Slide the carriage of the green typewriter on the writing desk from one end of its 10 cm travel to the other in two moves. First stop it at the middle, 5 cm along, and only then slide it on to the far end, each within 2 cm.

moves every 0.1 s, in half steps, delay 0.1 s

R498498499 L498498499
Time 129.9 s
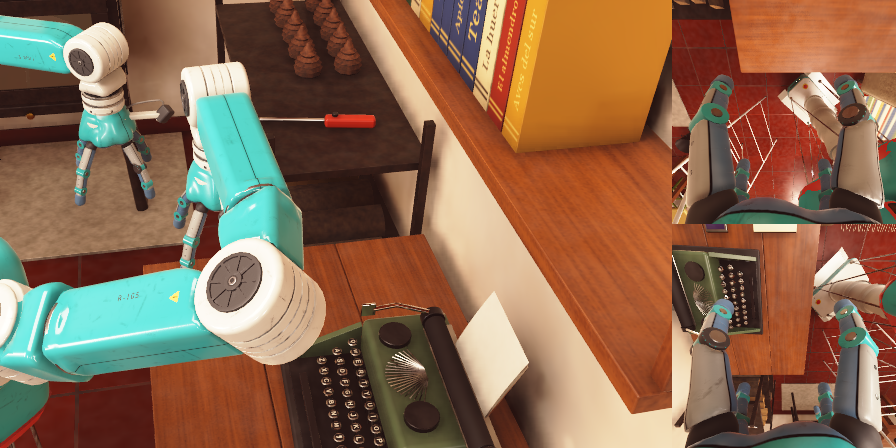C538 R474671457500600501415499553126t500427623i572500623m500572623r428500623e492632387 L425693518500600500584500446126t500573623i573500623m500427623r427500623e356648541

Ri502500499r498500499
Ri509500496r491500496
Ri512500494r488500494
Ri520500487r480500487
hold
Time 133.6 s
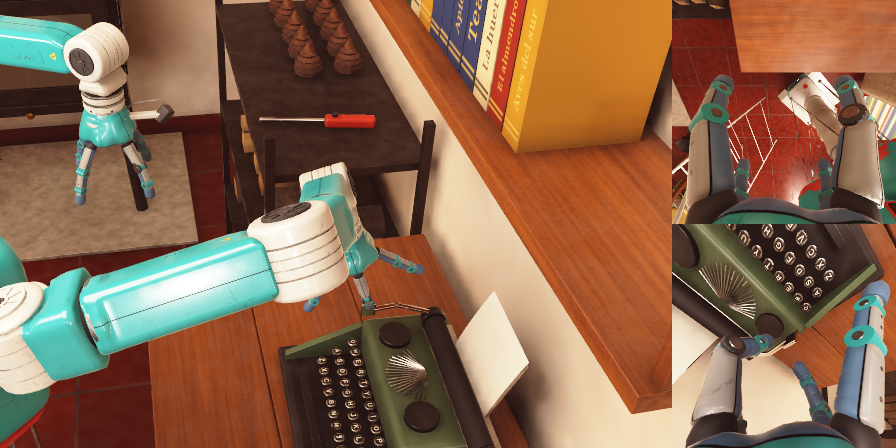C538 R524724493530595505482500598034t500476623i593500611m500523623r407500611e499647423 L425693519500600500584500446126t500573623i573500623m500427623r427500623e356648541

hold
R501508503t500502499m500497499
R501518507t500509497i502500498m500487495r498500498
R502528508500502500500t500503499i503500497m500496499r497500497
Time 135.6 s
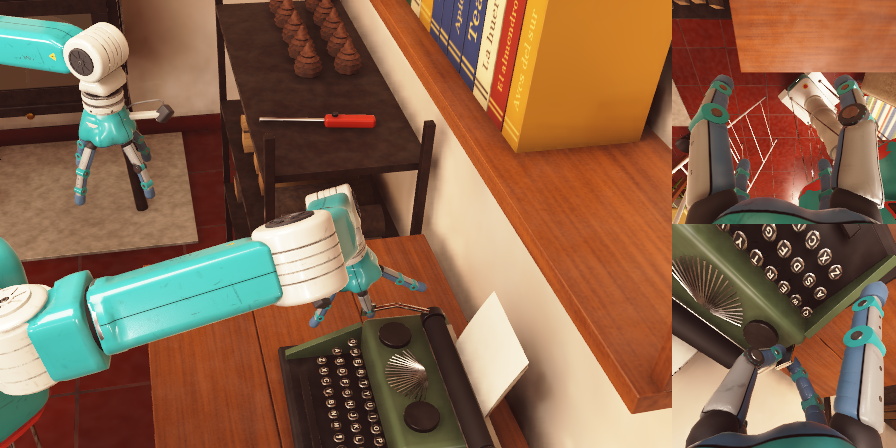C538 R526736496530595505483500599001t500494623i592500612m500509623r408500612e500653428 L425693518500600500584500446126t500573623i573500623m500427623r427500623e356648541

R494496528t500524481i497500502m500467471r503500502
R494496536i496500503r504500503
R493496537i496500503r504500503
R494494536i494500504r506500504e488504534
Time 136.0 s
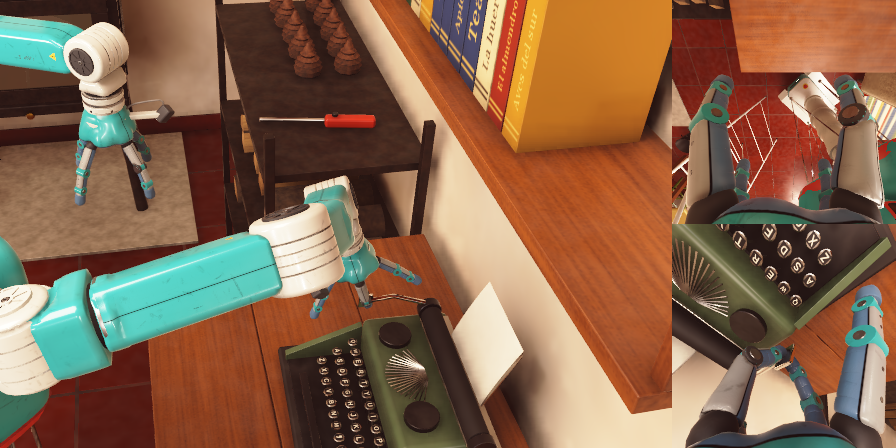C538 R525736502530595505483500599000t500495622i588500615m500506622r412500615e499655433 L425693518500600500584500446126t500573623i573500623m500427623r427500623e356648541

R496494528i496500503r504500503e489500528
R496496520t500518487i499500501m500474481r501500501
Rt500507496i502500499m500490494r498500499
Rt500499500i502500498m500501500r498500498 L499498497
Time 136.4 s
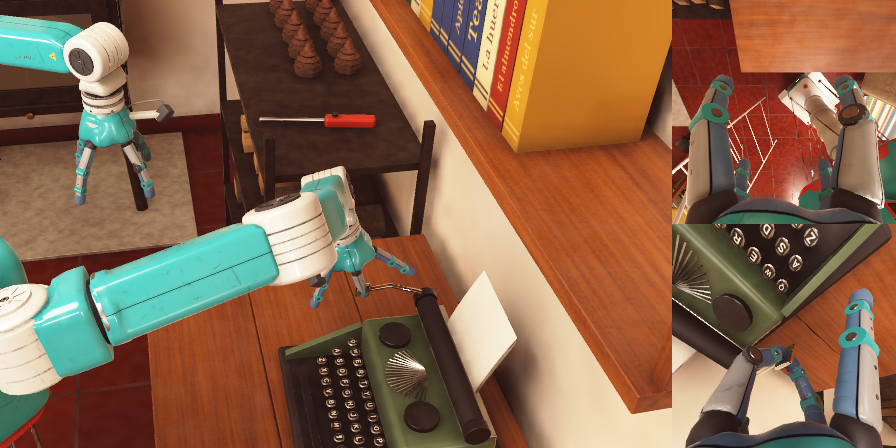C538 R524736508530595505483500599000t500494622i585500617m500507622r415500617e496655439 L425693519500600500584500446126t500573623i573500623m500427623r427500623e356648541

R501496498t500498500m500502500
Rt500497500m500503500
Rm500502499
Rt500498499
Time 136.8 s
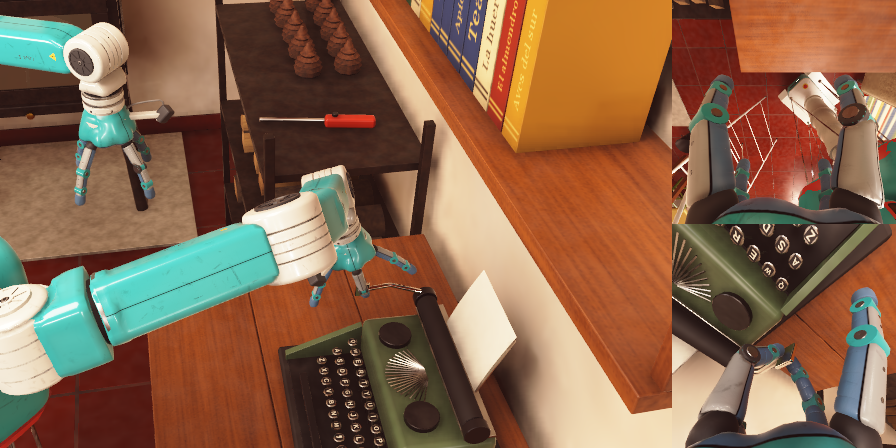C538 R524736508530595505483500599005t500491623i586500616m500510623r414500616e496655439 L425693518500600500584500446126t500573623i573500623m500427623r427500623e356648541

Ri501500500r499500500
Rt500499500i503500498r497500498
Rt500498501i506500496m500501501r494500496
Rm500502501
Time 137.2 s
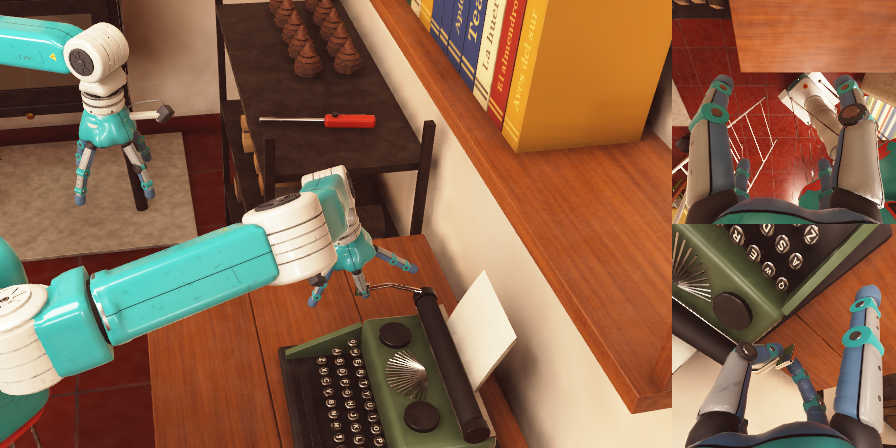C538 R524736508530595505483500599008t500489622i589500615m500511622r411500615e496655439 L425693518500600500584500446126t500573623i573500623m500427623r427500623e356648541

Ri504500497r496500497
Ri503500497r497500497
Ri503500497r497500497
Ri503500497r497500497
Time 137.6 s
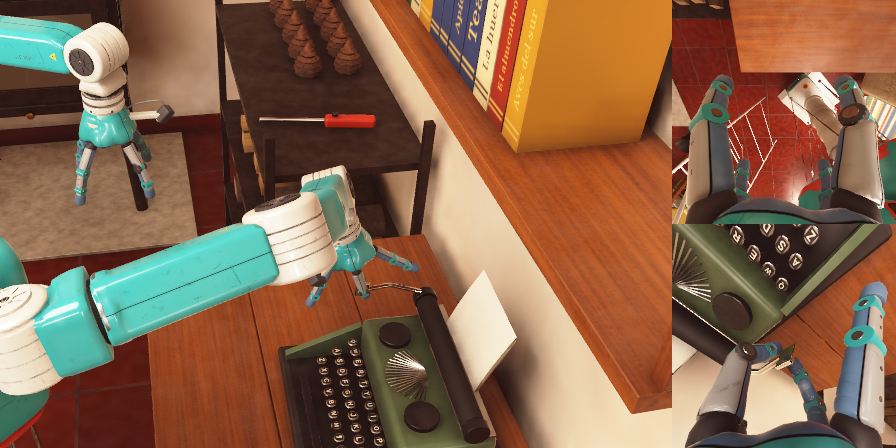C538 R524736508530595505483500599011t500488623i591500613m500512623r409500613e496656439 L425693518500600500584500446126t500573623i573500623m500427623r427500623e356648541

Ri505500496r495500496
hold
hold
R498496508
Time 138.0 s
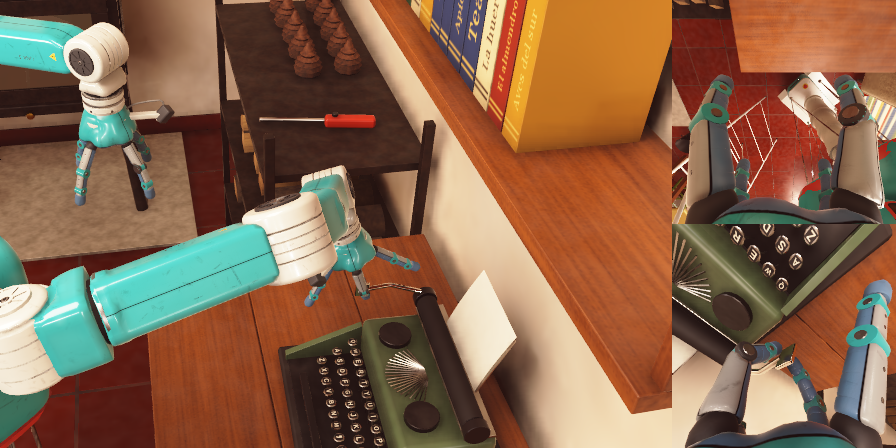C538 R524736508530595505483500599011t500488623i594500610m500512623r406500610e496656439 L425693518500600500584500446126t500573623i573500623m500427623r427500623e356648541

R495496518
R493496530i501500499r499500499
R492496539
R492496539
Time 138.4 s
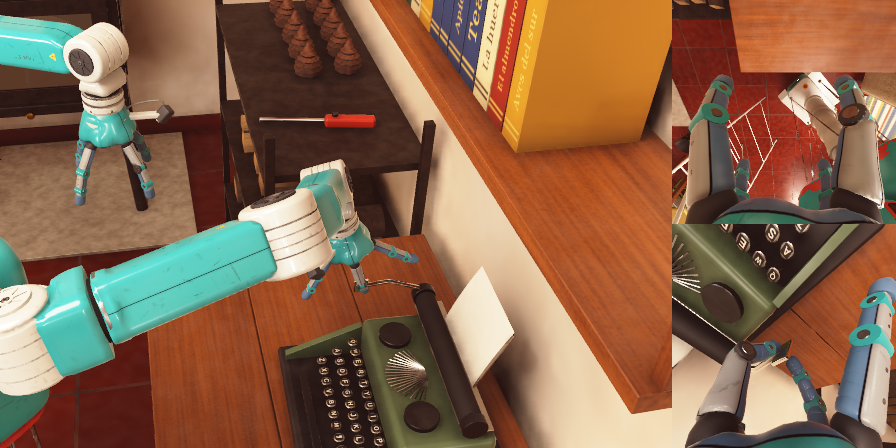C538 R523736513530595505483500599013t500486624i596500609m500512623r404500609e495657443 L425693518500600500584500446126t500573623i573500623m500427623r427500623e356648541

R493496537
R495496529501500498500
R496496520t500502499
R497498510
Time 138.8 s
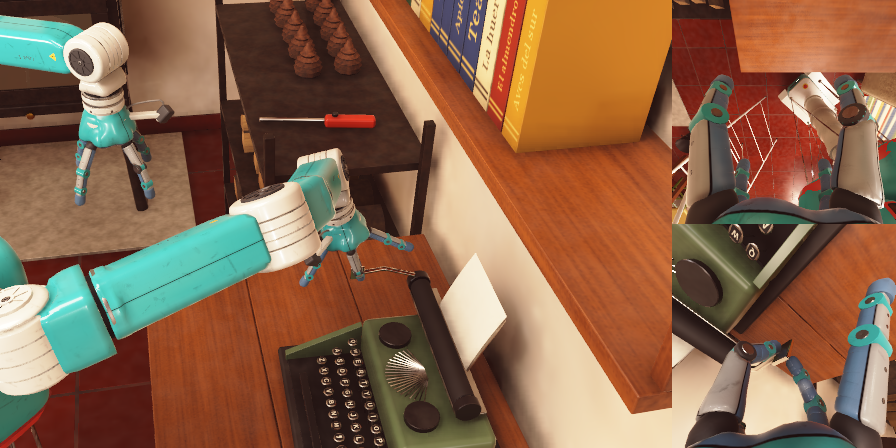C538 R522736520530595505483500599013t500486624i595500610m500512623r405500610e491660450 L425693518500600500584500446126t500573623i573500623m500427623r427500623e356648541

hold
Rt500502499
hold
R498492499t500497499m500505500
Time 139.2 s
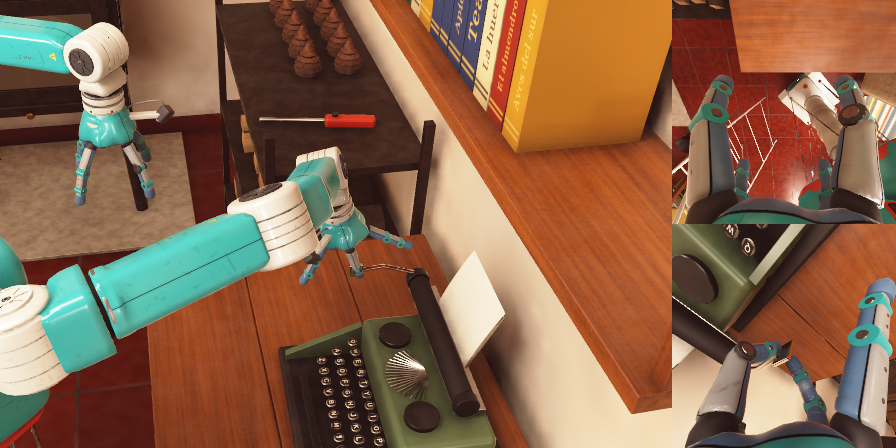C538 R522736521531595505483500599012t500487623i595500610m500512623r405500610e491660451 L425693518500600500584500446126t500573623i573500623m500427623r427500623e356648541

R492476498t500487499m500513500
R483454498t500479499m500519500
R469432494t500484500
R456420489t500493501e498442483
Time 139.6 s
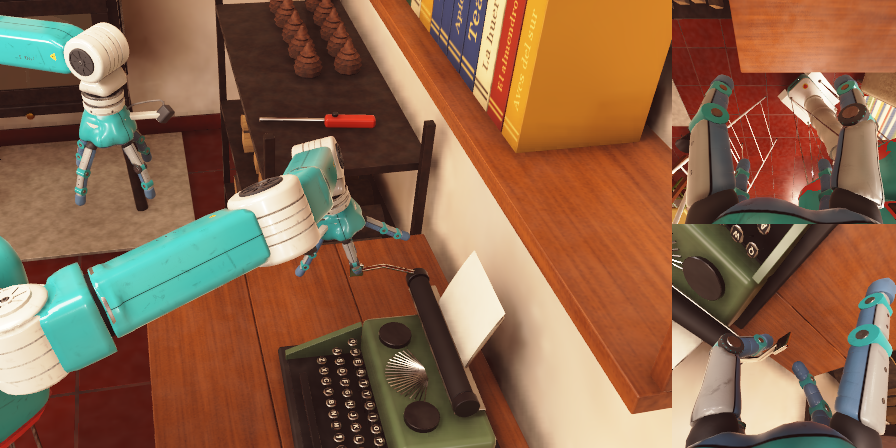C538 R519729521531595505483500599041t500471622i595500610m500526623r405500610e491657450 L425693518500600500584500446126t500573623i573500623m500427623r427500623e356648541

R448420490e493440483
R446428491
R453444490
R465460493
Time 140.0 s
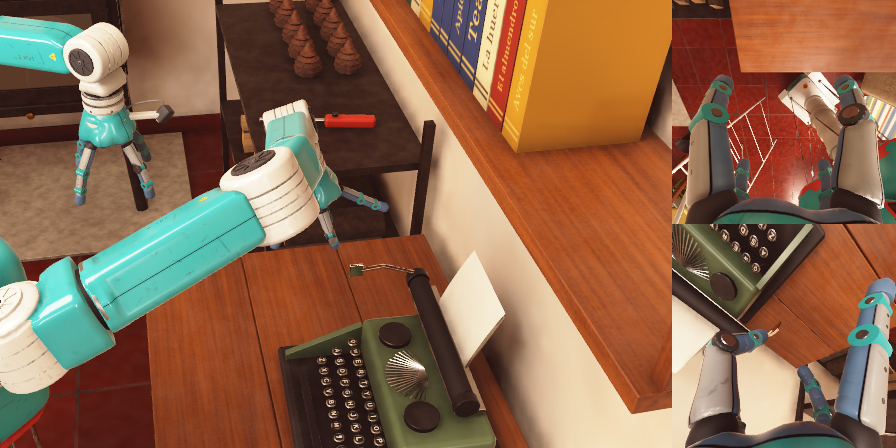C538 R508713519531595505483500599050t500468623i595500610m500532623r405500610e490645446 L425693518500600500584500446126t500573623i573500623m500427623r427500623e356648541

R480478496
hold
hold
hold
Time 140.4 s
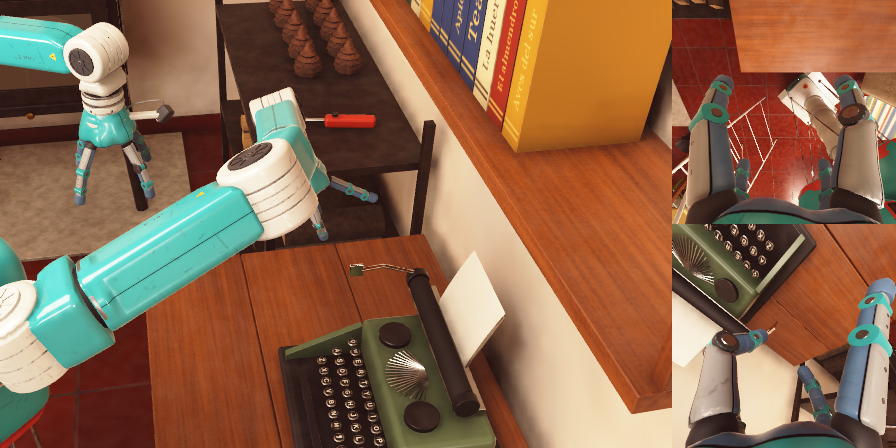C538 R505710518531595505483500599051t500468623i595500610m500532623r405500610e490642444 L425693518500600500584500446126t500573623i573500623m500427623r427500623e356648541

hold
hold
hold
hold
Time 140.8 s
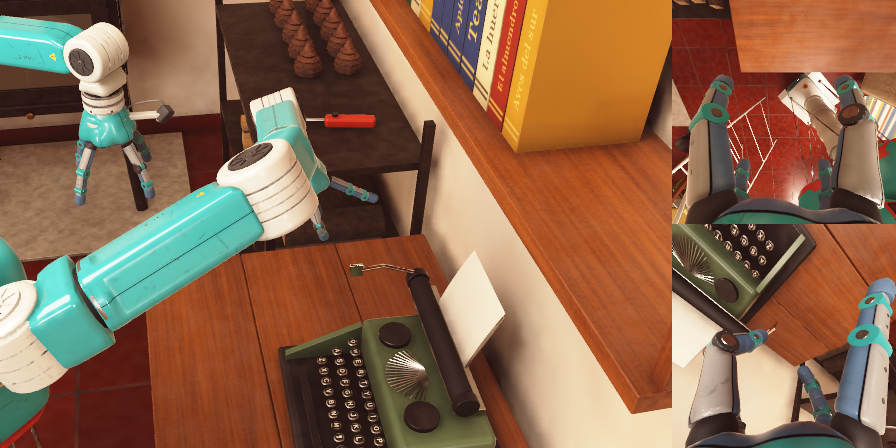C538 R505710518531595505483500599051t500468623i595500610m500532623r405500610e490642444 L425693518500600500584500446126t500573623i573500623m500427623r427500623e356648541

hold
hold
hold
hold
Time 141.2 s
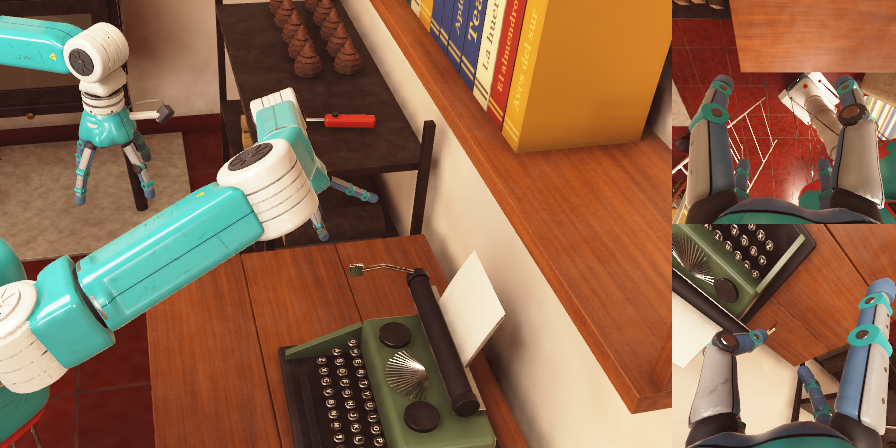C538 R505710518531595505483500599051t500468623i595500610m500532623r405500610e490642444 L425693518500600500584500446126t500573623i573500623m500427623r427500623e356648541

hold
hold
hold
hold
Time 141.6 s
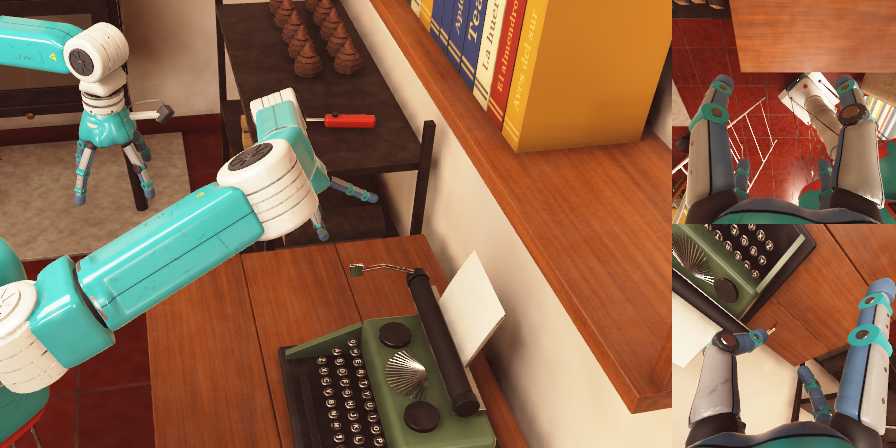C538 R505710518531595505483500599051t500468623i595500610m500532623r405500610e490642444 L425693518500600500584500446126t500573623i573500623m500427623r427500623e356648541

hold
hold
hold
hold
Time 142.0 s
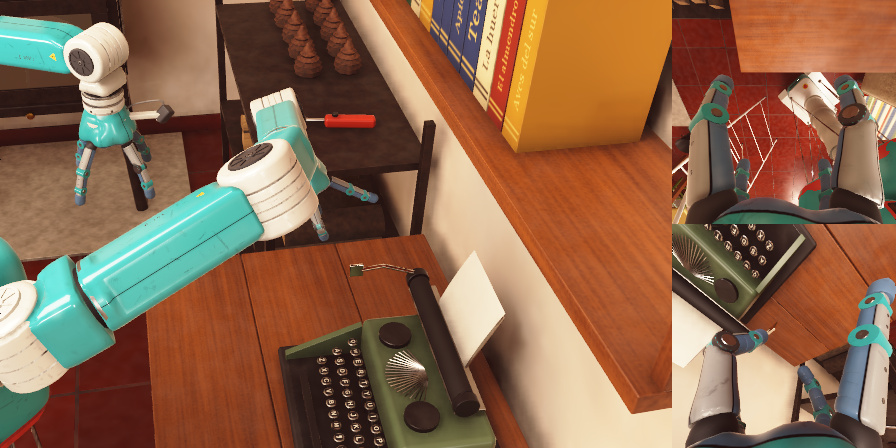C538 R505710518531595505483500599051t500468623i595500610m500532623r405500610e490642444 L425693518500600500584500446126t500573623i573500623m500427623r427500623e356648541

done
